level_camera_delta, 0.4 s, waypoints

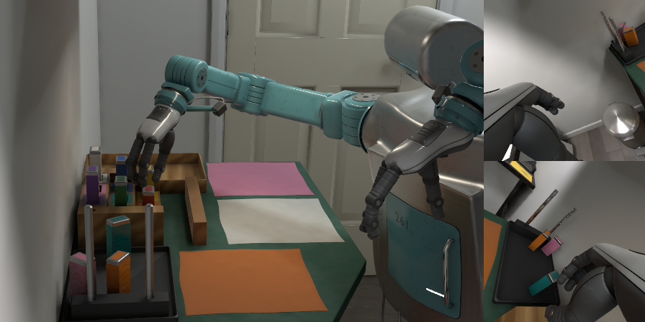R -157 473 1273, -14 98 -12, -44 -18 -88, 34, tips 15 22 124, 21 71 125, 4 71 125. L 230 373 881, 0 100 0, 88 0 47, 96, tips 15 12 123, 21 -106 124, 4 -106 125. Base. Camera 1416, 1 32 95, 100 -4 0

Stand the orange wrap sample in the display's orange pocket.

R502495456491550487501t500499500i500500500m500500500 L500500500
